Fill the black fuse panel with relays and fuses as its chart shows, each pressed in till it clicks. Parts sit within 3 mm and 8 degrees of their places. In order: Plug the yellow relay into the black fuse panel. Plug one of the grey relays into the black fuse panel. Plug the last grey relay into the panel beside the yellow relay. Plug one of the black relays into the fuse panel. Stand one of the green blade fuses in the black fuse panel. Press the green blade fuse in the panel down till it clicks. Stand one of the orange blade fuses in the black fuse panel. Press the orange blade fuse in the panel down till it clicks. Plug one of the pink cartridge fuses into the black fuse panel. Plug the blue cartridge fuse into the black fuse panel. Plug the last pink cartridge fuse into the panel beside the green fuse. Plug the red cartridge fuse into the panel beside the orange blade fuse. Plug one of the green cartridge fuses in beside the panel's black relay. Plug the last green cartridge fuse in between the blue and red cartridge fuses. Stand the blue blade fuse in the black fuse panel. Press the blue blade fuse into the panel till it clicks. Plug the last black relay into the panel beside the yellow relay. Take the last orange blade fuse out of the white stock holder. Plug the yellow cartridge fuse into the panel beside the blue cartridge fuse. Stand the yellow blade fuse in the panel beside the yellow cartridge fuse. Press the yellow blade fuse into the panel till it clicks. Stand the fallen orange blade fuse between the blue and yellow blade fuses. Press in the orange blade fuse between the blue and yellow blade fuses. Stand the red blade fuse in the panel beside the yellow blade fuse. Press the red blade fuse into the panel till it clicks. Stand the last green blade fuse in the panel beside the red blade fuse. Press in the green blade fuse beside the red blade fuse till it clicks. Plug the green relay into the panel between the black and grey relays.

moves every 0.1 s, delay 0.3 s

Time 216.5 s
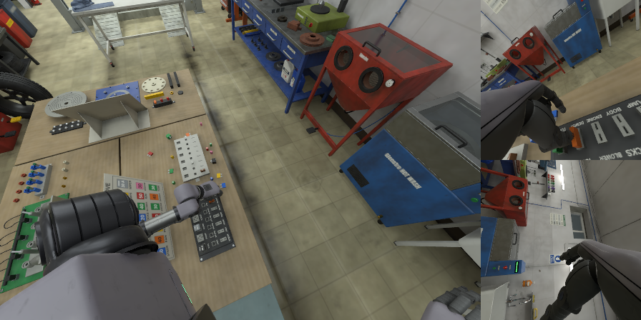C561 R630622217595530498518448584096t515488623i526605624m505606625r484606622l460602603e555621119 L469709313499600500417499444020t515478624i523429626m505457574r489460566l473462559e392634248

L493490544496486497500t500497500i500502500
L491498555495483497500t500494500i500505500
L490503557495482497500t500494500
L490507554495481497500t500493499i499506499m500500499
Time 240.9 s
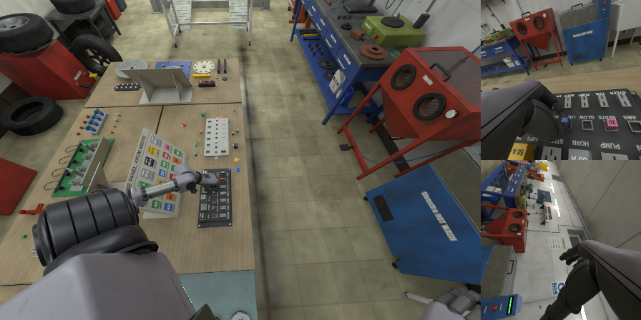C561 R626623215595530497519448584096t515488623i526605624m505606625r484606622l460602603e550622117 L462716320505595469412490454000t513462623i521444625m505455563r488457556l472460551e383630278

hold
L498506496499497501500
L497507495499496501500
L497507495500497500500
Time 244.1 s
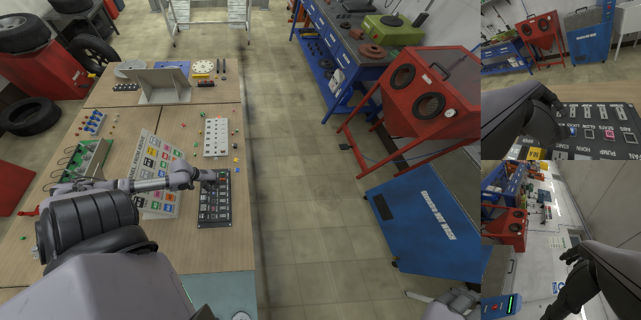C561 R626623216595530497519449584096t515488623i526605624m505606625r484606622l460602603e550622118 L462703321506595469414489450008t515470624i522438625m505457574r489460566l473462559e376618287

B529554469
B531557467
B533560465
B533561465
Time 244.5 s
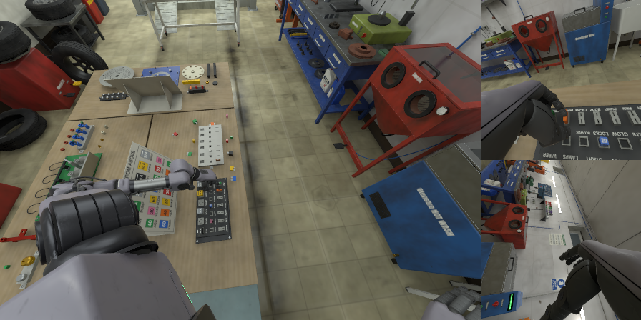C561 R625625216595530498518449584096t515488623i526605624m505606625r484606622l460602603e550623117 L460704320506595469414489449008t515470624i522438625m505456574r489460566l473462559e374620284

B532559466
B531557467
B529553469
B526547473
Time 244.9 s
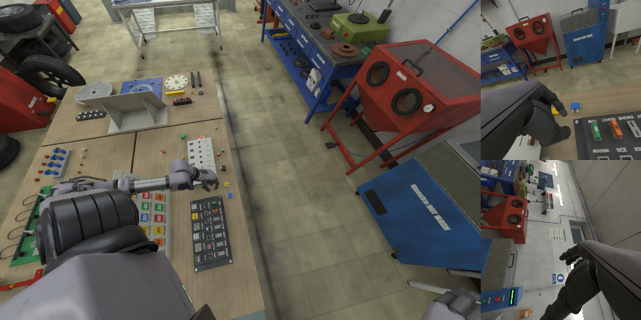C561 R624624214595530497519448584096t515488623i526605624m505606625r484606622l460602603e547623119 L461703320506595469414489450008t515470624i522438625m505456574r489460566l473462559e374619289

B522540477
B517532481
B512524486
B507515492
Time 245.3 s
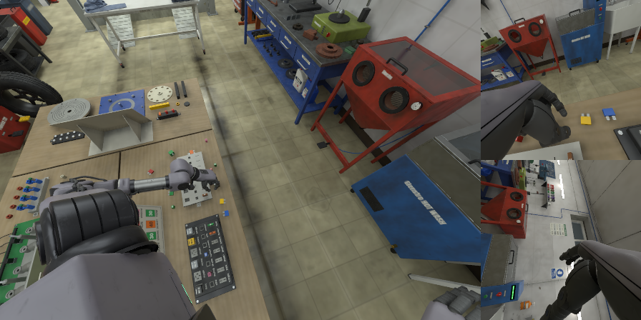C561 R625624214595530497519448583096t515488623i526605624m505606625r484606622l460602603e548622118 L462703320506595469414489450008t515470624i522438625m505456574r489460566l473462559e375619289

hold
hold
hold
hold
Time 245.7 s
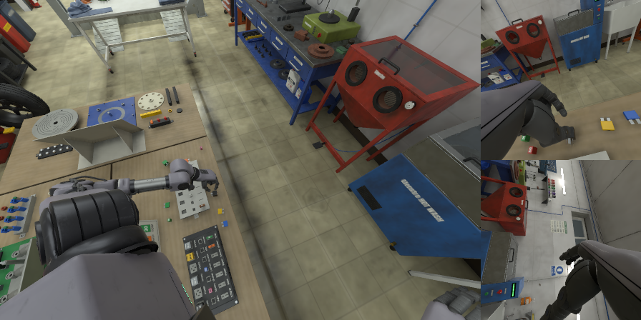C561 R625622214595530496520448583096t515488623i526605624m505606625r484606622l460602603e549621116 L462701320506595469414489451008t515470624i522438625m505456574r489460566l473462559e376617285

hold
hold
L497501508500495500500t500501500i500499500
L494503518500490501500t500503500i500497500
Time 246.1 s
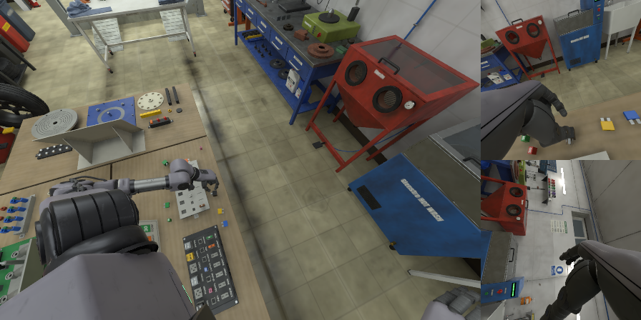C561 R626622213595530497519448583096t515488623i526605624m505606625r484606622l460602603e550621116 L462701319506595469414489450008t515470624i522438625m505456574r489460566l473462559e376617284

L490505526500486502500
L489506532500483502500
L487506535500481501500
L487506536500480501500
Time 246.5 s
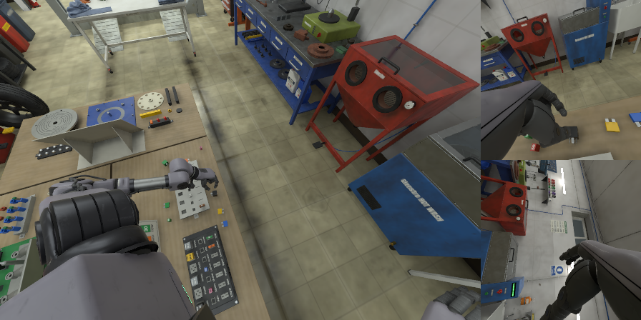C561 R626622213595530497519448583096t515488623i526605624m505606625r484606622l460602603e550621116 L461702323508595469418489445009t515471624i522436625m505456574r489460566l473462559e376616285

L486505535500480501500
L487505534500481501500
L486505535501481501500
L486505535501480501500
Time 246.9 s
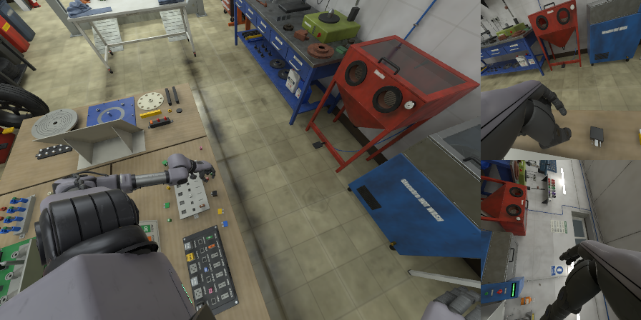C561 R626622213595530497519448583096t515488623i526605624m505606625r484606622l460602603e550621116 L456704337514595471435487425012t514473624i522435625m505456574r489460566l473462559e377616288

L485505534501480501500
L485504533501480500500
L485504533501480500500
L485504533501480501500
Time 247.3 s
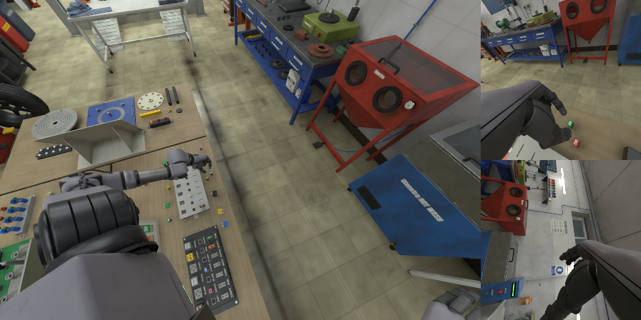C561 R626622213595530497519448583096t515488623i526605624m505606625r484606622l460602603e550621116 L452706350520595475455486412012t514473624i522435625m505456574r489460566l473462559e379618290

L485503532502480501500
L485503532502480500500
L485503531502480500500
L485503531502480500500
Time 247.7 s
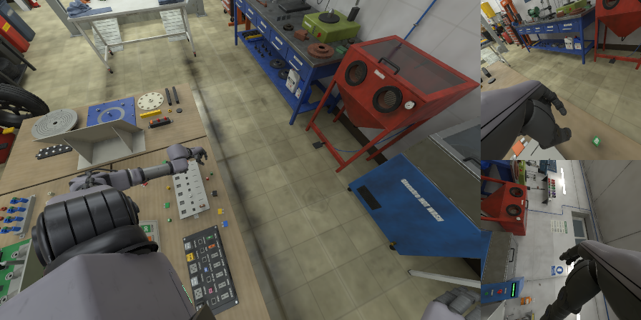C561 R626622213595530497519448583096t515488623i526605624m505606625r484606622l460602603e550621116 L445707366526595483486486402012t514473624i522435625m505456574r489460566l473462559e383621292

L485502530502480500500
L485502529502480500500
L485502529502481500500
L486502527502482500500
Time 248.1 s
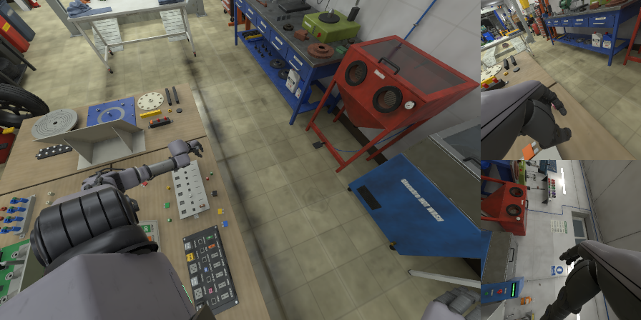C561 R626622213595530496519448583096t515488623i526605624m505606625r484606622l460602603e550621116 L439708380530595493515489402012t514473624i522435625m505456574r489460566l473462559e389625295

L489501522502485501500
L492500515502488501500
L496500507
L499500502501498500500
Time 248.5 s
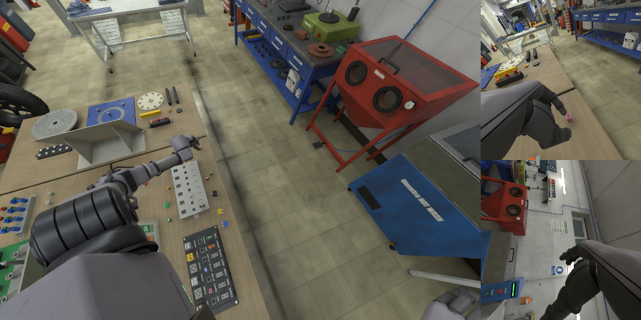C561 R626622213595530496519448583096t515488623i526605624m505606625r484606622l460602603e550621116 L433709392531595504540491409012t514473624i522435625m505456574r489460566l473462559e397629298

hold
hold
hold
hold
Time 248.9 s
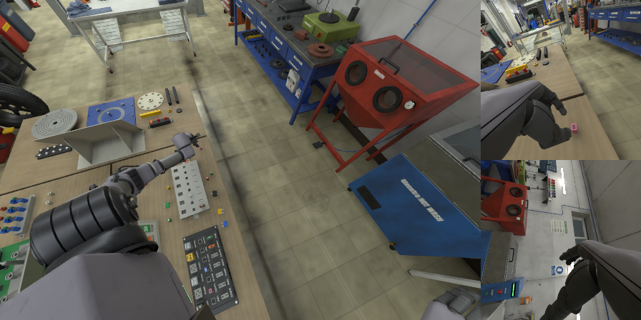C561 R626622213595530497519448583096t515488623i526605624m505606625r484606622l460602603e550621116 L431709397530595509550492414012t514473624i522435625m505456574r489460566l473462559e400630300

hold
hold
hold
L500500499
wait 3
L503510503500499500500
L506520505499498500500
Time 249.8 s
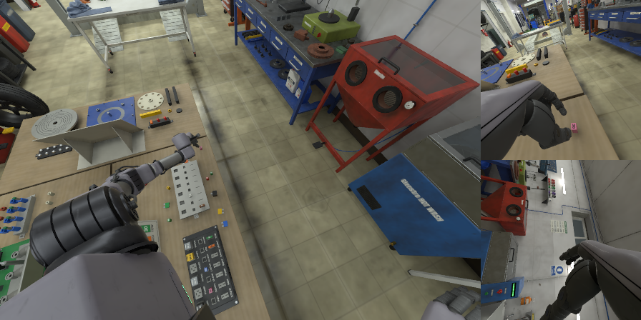C561 R626622213595530497519449583096t515488623i526605624m505606625r484606622l460602603e550621116 L431709396530595509550492414012t514473624i522435625m505456574r489460566l473462559e400630299

L508525503
L503523501500499500500
L499518500
L500513500
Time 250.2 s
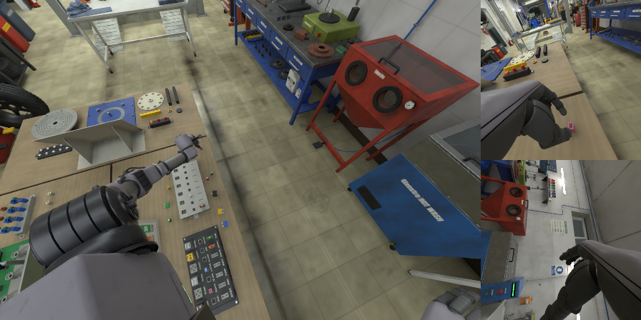C561 R626622213595530496519449583096t515488623i526605624m505606625r484606622l460602603e550621116 L432714398530595508551491415012t514473624i522435625m505456574r489460566l473462559e405633300

L501508500
L500505500
hold
L500500500
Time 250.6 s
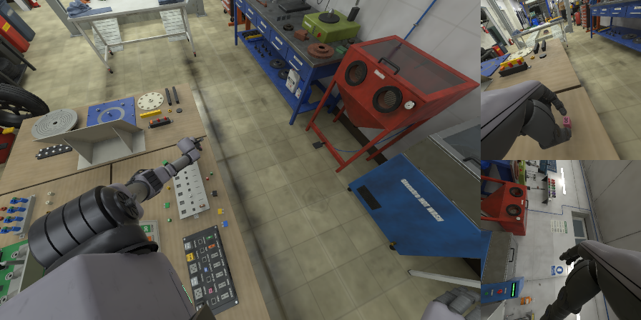C561 R626622213595530496519448583096t515488623i526605624m505606625r484606622l460602603e550621116 L433721398530595509552492415012t514473624i522435625m505456574r489460566l473462559e414637301

hold
Lt501495500i500502500
Lt501494500i500503500
Li500503500
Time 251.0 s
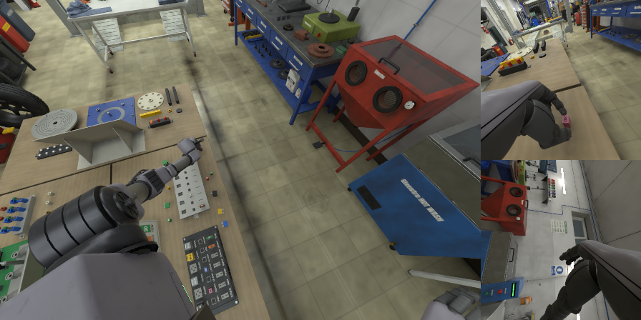C561 R626622213595530497519448583096t515488623i526605624m505606625r484606622l460602603e550621116 L433722398530595509552492415012t514473624i522435625m505456574r489460566l473462559e415637301

Lt500495500i500503500
Lt500496500i500504500
Lt500496500
Lt500499500i500501500
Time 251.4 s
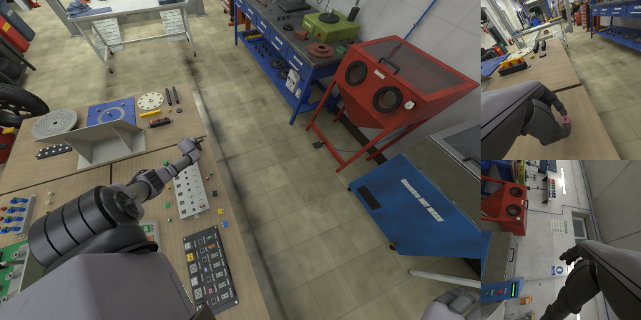C561 R626622213595530497519448583096t515488623i526605624m505606625r484606622l460602603e550621116 L433722397530595509552492415005t515467624i522438625m505456574r489460566l473462559e415637301

Lt501494498i500504498m500500499r500500499
Lt501490497i499509497m500500497r500500497l500500497
Lt501489496i499510496
Li499511496m500500497r500500497
L500498500m500500497r500500497l500500498
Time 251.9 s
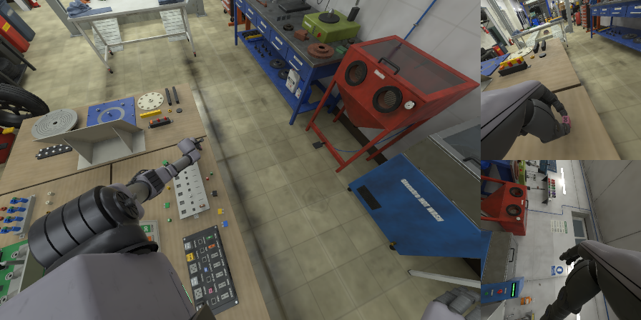C561 R626622213595530497519448583096t515488623i526605624m505606625r484606622l460602603e550621116 L433722397530595509552492415003t515465625i522439626m505456574r489460566l473462559e415637300

L500495500t502490497i499510497m500500497l500500498
L500491501m500500497r500500497l500500498
L500487500m500500497l500499498
L500482500m500500497r500499497l500499498
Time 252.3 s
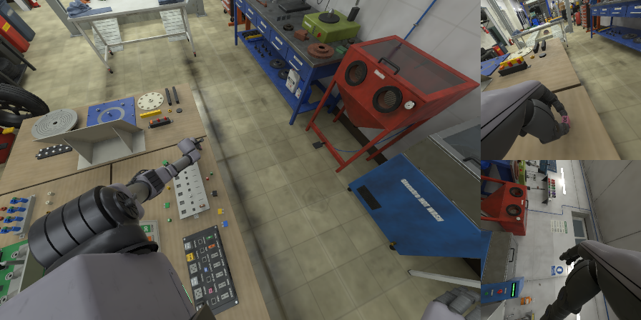C561 R626622213595530497519448583096t515488623i526605624m505606625r484606622l460602603e550621116 L433722397530595509552492415000t514463624i522440625m505456570r489460562l473462556e415637300

L500481500
L500482500t503489497m500499497r500499498l500499498
L501487500
L500494500
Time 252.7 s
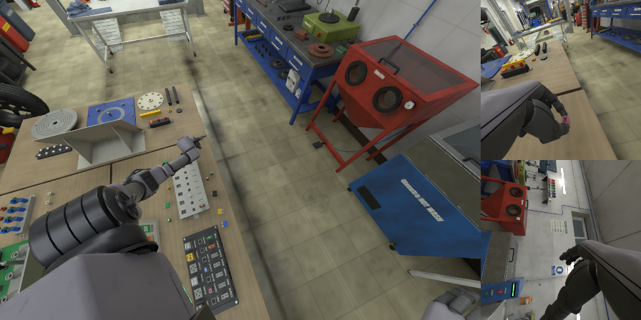C561 R626622213595530497519448583096t515488623i526605624m505606625r484606622l460602603e550621116 L433717397530595509552492415000t514463624i522440625m505456566r489460558l473461553e409635300

Lr500498499l500499499
hold
hold
L501499494499505500500t503485494i499515494
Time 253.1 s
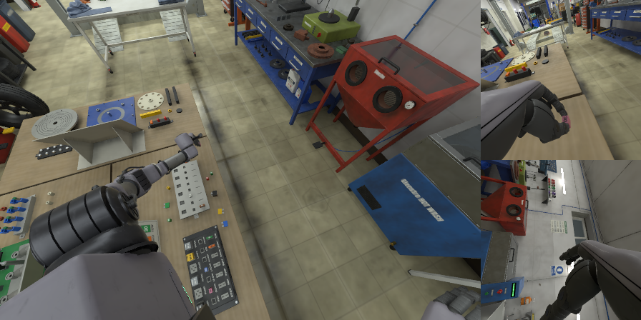C561 R626622213595530497519449583096t515488623i526605624m505606625r484606622l460602603e550621116 L433711398530595509552492415001t515463624i522440625m505455563r488459557l472461551e405633300

L504499487499510501500i499516494
L505500479498514502500t503484494
L508501475498517502500i499517493
L509500473497519502500
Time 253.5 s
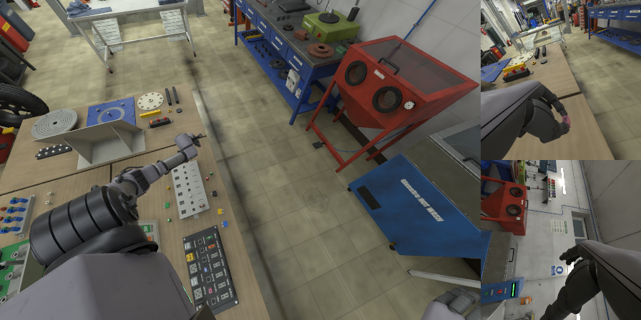C561 R626622213595530497519448583096t515488623i526605624m505606625r484606622l460602603e550621116 L433711396530595507548491413000t515463624i522440625m505455563r488457556l472460550e404632300

L508499471497519502500
L508498471497519502500
L509499470497519502500
L509499470497519502500
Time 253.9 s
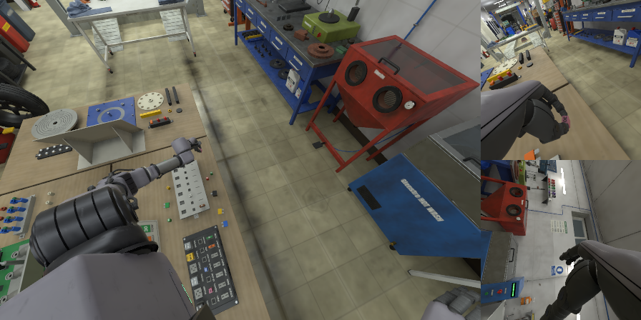C561 R626622213595530497519449583096t515488623i526605624m505606625r484606622l460602603e550621116 L436711386527596499529490405000t514463624i522441625m505455563r488457556l472460550e396630296

L509499469497519502500
L508498469497519502500
L509498469497520502500
L508498469497519502500
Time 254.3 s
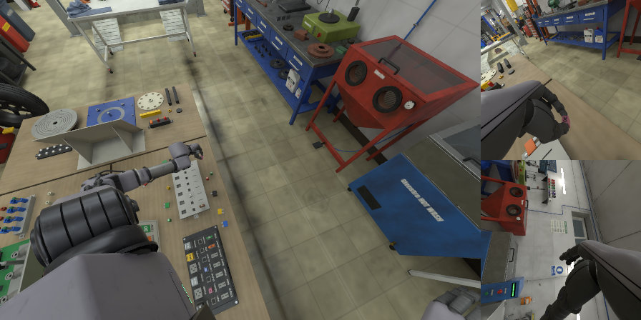C561 R626622213595530497519449584096t515488623i526605624m505606625r484606622l460602603e550621116 L439711372521597487499487401000t514463624i522441625m505455563r488457556l472460550e388625293

L508498468497519502500
L508498468498519502500t505484495
L508497467498520502500
L508497467497519501500
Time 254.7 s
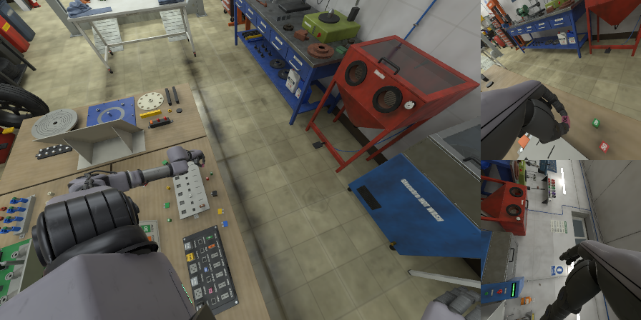C561 R626622213595530497519448583096t515488623i526605624m505606625r484606622l460602603e550621116 L442710360514597480476484404000t514463624i522441625m505455563r488457556l472460550e382621291

L508497468497519501500
L508497467498519501500
L507497467498519501500
L506496466498519501500
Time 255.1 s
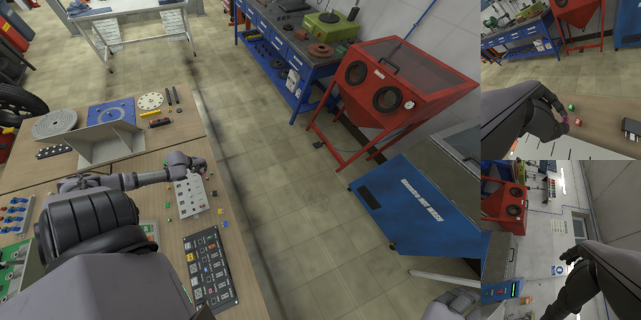C561 R626622213595530497519448583096t515488623i526605624m505606625r484606622l460602603e550621116 L446709344504596474448480417000t515463624i522441625m505455563r488457556l472460550e378617289

L507496467497519501500
L506496467497519501500
L506496467498519501500
L505496466498519501500
